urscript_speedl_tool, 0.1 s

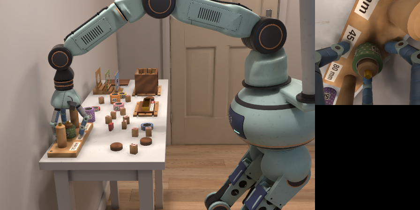R -308 464 1119, 0 100 0, -100 0 3, 65, tips 0 -41 146, 35 20 147, -35 20 147. Camera 501, -1 32 95, 100 2 0

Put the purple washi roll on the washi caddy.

speedl(in_tool([0.000, 0.000, 0.000, 0.00, 0.00, 0.00]), a=5)
rq_move(134)
set_thumb([0.000, 0.000, 0.000])
set_index([0.000, 0.000, 0.000])
set_middle([0.000, 0.000, 0.000])
